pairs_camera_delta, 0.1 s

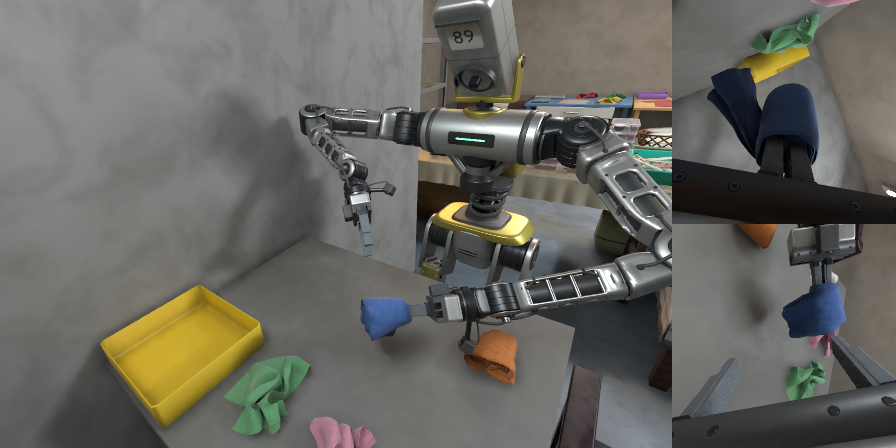R 78 56 809, 15 94 -31, -8 -30 -95, 104. L 121 183 672, -98 15 12, -15 -17 -97, 4. Base. Camera 637, -8 -89 -45

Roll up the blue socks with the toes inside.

R: position x=-7 y=-6 z=-3 rotation rx=-0.1 ry=+0.2 rz=+1.8 | L: position x=-5 y=-7 z=+5 rotation rx=-7.2 ry=-0.6 rz=+2.5 grip=+1 | base forward=+0 left=+0 turn_left=+0.0
